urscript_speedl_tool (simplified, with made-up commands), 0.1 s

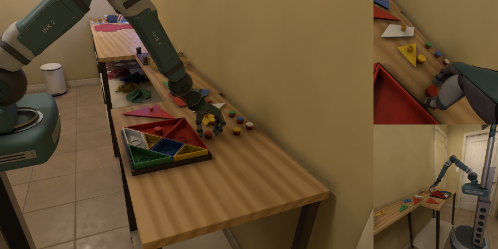R 76 508 869, 0 100 0, 91 0 41, 41, tips 15 19 124, 21 75 125, 4 75 125. Base. Camera 532, 0 48 88, 100 1 0

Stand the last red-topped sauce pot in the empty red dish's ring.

speedl(in_tool([0.000, 0.000, 0.000, 0.00, 0.00, 0.00]), a=5)
rq_move(150)
set_thumb([-0.001, 0.031, 0.000])
set_index([0.000, -0.020, 0.000])
set_middle([0.000, -0.020, 0.000])
set_base([0.000, 0.000, 0.00])
